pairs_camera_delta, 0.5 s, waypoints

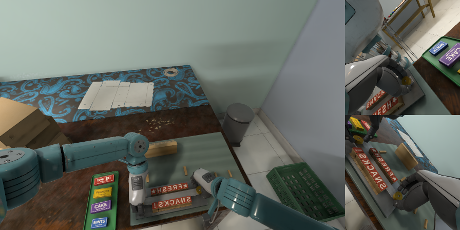R 102 273 596, 1 69 72, -45 -64 62, 28, tips 16 25 125, 24 68 126, 6 68 125. L -115 302 570, -1 69 72, -16 -71 68, 27, tips 14 -26 124, 24 -67 125, 6 -68 125. Base. Camera 1421, 0 -70 -72

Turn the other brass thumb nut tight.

R: position x=-1 y=+1 z=-1 rotation rx=-0.5 ry=-41.1 rz=-42.3 grip=+3 thumb thumb_x=-1 thumb_y=-1 thumb_z=+0 index index_x=+0 index_y=+2 index_z=+0 middle middle_x=+0 middle_y=+1 middle_z=+0 | L: position x=+0 y=+1 z=-1 rotation rx=+0.4 ry=-40.2 rz=-41.6 grip=+2 thumb thumb_x=+0 thumb_y=+1 thumb_z=+0 index index_x=+0 index_y=-1 index_z=+0 middle middle_x=+0 middle_y=+0 middle_z=+0
